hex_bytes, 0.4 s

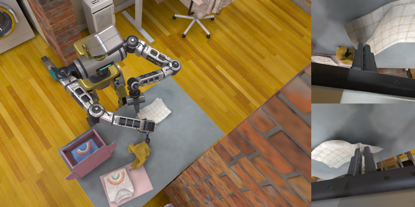R 42 1440 508, -12 93 33, -94 0 -35, 7. L 2 1437 609, 14 87 -47, 97 -2 25, 3. Base. Camera 1546, 8 90 42, 100 -8 0

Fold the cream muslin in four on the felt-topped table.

76E76B60F8C18039F5F4D70599766D8B26EC8ADF32800800800
